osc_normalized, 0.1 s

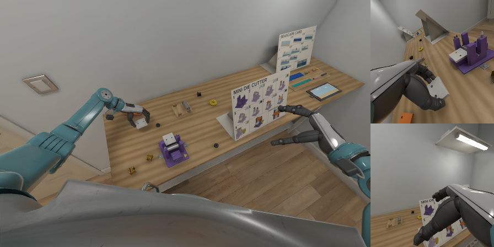R 368 -245 1210, 41 65 -64, 91 -22 35, 96, tips 15 -12 123, 21 106 124, 4 106 125. L 475 313 960, -16 -11 -98, -61 79 1, 53, tips 15 -11 124, 24 -79 125, 7 -79 125. Base. Camera 92 11 1552, 57 9 -82, 15 -99 0

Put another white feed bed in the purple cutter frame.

[0.000, 0.000, 0.000, 0.000, 0.000, 0.000, -1.00, 0.000, 0.000, 0.000, 0.000, 0.000, 0.000, 0.000, 0.000, 0.000, -0.007, -0.010, 0.095, -0.073, 0.088, -0.004, 0.21, 0.000, 0.000, 0.000, 0.000, 0.000, 0.000, 0.000, 0.000, 0.000, 0.000, 0.000, 0.000]
